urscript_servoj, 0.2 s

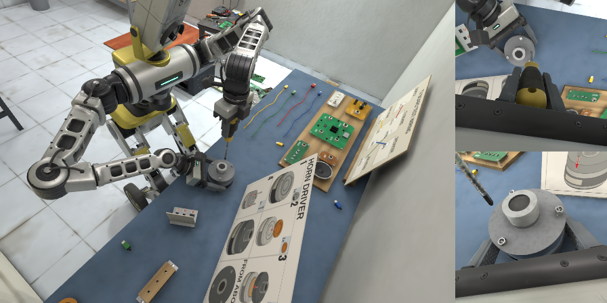R joints 83 56 -101 129 -151 31 56, 439 -52 805, 56 66 -50, 76 -65 0, 92. L joints 132 4 -108 72 -46 92 65, 425 -20 1003, 0 0 -100, -6 100 0, 33. Torso joints 238. Base. Camera 749 -440 1538, -39 51 -77, 71 69 10
servoj([1.4539, 0.9745, -1.7673, 2.2590, -2.6295, 0.5381, 0.9820]) # right
rq_move(41) # right
servoj([2.3037, 0.0772, -1.8825, 1.2538, -0.8045, 1.6068, 1.1328]) # left
rq_move(180) # left
set_torso([0.238])
set_base([0.000, 0.000, 0.0000])

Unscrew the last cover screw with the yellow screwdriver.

servoj([1.4535, 0.9719, -1.7681, 2.2591, -2.6326, 0.5442, 0.9807]) # right
rq_move(51) # right
servoj([2.2497, 0.0830, -1.7731, 1.2777, -0.8820, 1.6510, 0.6980]) # left
rq_move(214) # left
set_base([0.000, 0.000, -0.0002])
